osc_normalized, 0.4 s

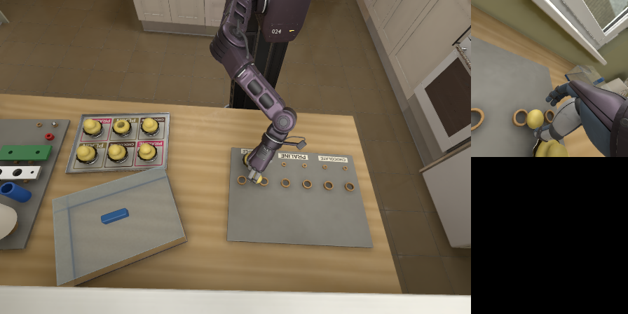R 648 -205 74, 0 0 -100, 66 -75 0, 50, tips 12 8 105, 20 70 106, 5 70 105, -8 34 55, -18 33 50. Base. Camera 946 -392 770, -46 15 -87, 19 98 7

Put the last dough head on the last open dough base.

[-0.003, 0.006, -0.062, 0.000, 0.000, 0.000, -0.24, 0.000, 0.000, 0.000, 0.000, 0.000, 0.000, 0.000, 0.000, 0.000, 0.000, 0.000, 0.000, 0.000, 0.000, 0.000, 0.000, 0.000, 0.000]
